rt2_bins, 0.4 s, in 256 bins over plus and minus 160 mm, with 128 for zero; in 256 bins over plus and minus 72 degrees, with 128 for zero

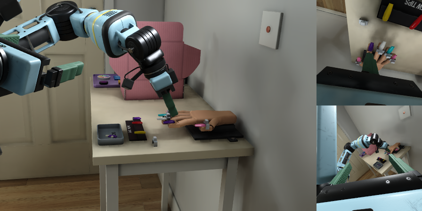R 387 -96 297, 37 93 -7, 88 -37 -29, 110. L 656 230 84, 42 3 -91, -8 100 -1, 0. Camera 506 -648 399, 12 94 -32, 99 -11 4

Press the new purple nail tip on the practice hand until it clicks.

0 128 128 128 128 128 128 0 128 128 113 128 128 128 255
